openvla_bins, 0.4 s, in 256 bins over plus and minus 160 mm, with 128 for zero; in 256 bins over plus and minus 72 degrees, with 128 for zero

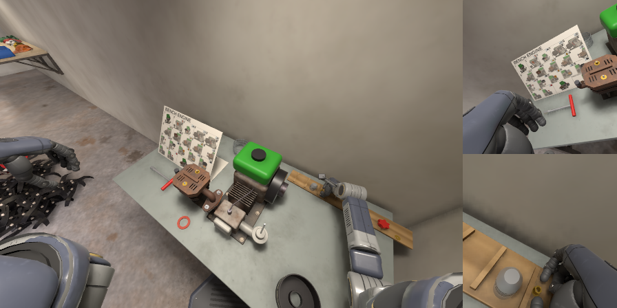R 468 190 794, -14 59 80, 61 -58 54, 12, tips 17 28 106, 18 66 108, 6 43 74, -10 40 66, -22 39 59. L -412 50 376, 1 68 73, -25 71 -66, 35, tips 15 -22 124, 21 -72 126, 4 -72 125, -13 -73 121, -28 -74 110. Base. Head 5 47. Camera 722, 0 -68 -73

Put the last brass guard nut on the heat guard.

128 132 132 128 128 128 31 128 128 128 128 128 128 128 128 128 128 128 128 128 128 128 128 128 128 128 128 128 94 128 128 128 128 128 128 128 128 128 128 128 128 128 128 128 128 128 128 128 128
